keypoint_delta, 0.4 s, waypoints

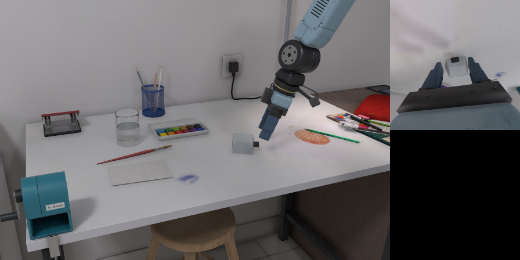R 199 429 1030, -33 94 4, -13 0 -99, 60. Camera 495, 0 38 92, 100 0 0

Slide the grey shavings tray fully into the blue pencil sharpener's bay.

R489542503497499477504499521
